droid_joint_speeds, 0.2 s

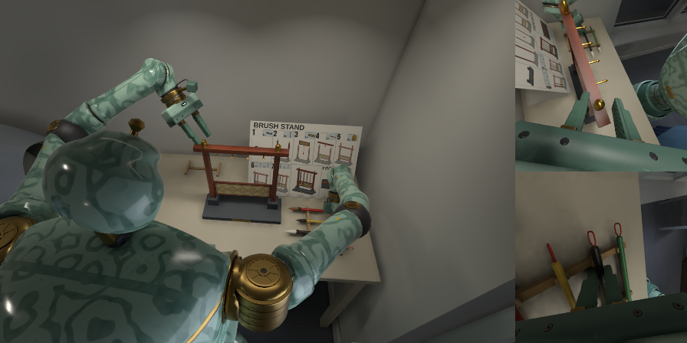R joints 84 44 -103 48 -128 127 43, 452 -462 24, -62 -5 -78, -78 -8 63, 11. L joints 103 21 -69 75 154 -107 -21, 518 5 353, -27 -59 -76, -91 42 -1, 36. Torso joints 256. Base. Camera -71 -253 893, 66 10 -74, 16 -99 2

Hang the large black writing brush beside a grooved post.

[0.00, 0.00, 0.00, 0.00, 0.00, 0.00, 0.00, 1.00, 0.25, -0.08, 0.01, -0.20, 0.26, -0.21, 0.15, 0.67, 0.000, 0.000, 0.000, 0.00]
